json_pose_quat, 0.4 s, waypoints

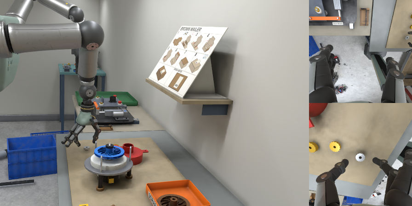R 423 45 54, 1 -1 -100, -90 -43 0, 60, tips 0 -40 145, 23 102 130, 0 38 146, -23 100 131. L 398 392 312, 0 0 -100, 0 -100 0, 126, tips 0 76 145, 23 -74 147, 0 -74 147, -23 -74 147. Base. Camera 372 -1280 572, 25 94 -23, 97 -24 8
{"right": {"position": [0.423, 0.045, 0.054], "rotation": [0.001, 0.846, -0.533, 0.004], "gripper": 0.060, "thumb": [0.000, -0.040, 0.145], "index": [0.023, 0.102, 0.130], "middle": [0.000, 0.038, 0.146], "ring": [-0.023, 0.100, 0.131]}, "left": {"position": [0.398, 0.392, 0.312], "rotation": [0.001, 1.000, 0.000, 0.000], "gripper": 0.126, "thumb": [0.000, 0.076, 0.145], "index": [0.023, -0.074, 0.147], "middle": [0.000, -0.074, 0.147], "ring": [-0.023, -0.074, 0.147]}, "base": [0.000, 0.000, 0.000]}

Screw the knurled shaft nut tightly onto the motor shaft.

{"right": {"position": [0.423, 0.044, 0.033], "rotation": [-0.002, 0.854, -0.520, 0.001], "gripper": 0.027, "thumb": [0.000, -0.022, 0.145], "index": [0.023, 0.102, 0.129], "middle": [0.000, 0.020, 0.146], "ring": [-0.023, 0.103, 0.128]}}
